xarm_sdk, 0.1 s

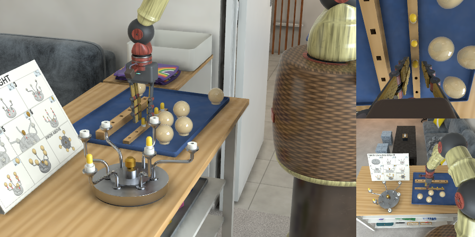R 604 -112 914, -1 0 -100, -94 34 1, 30. Base. Camera 436 1673 1602, 3 -93 -36, -100 -3 0
arm.set_servo_cartesian([603.9, -112.3, 913.5, 179.5, 0.1, -110.0])
arm.set_gripper_position(195)
base.move(0.0, 0.0, 0.0)

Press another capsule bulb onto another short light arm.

arm.set_servo_cartesian([603.7, -112.0, 910.9, 179.6, 0.1, -110.0])
base.move(0.1, 0.0, 0.0)
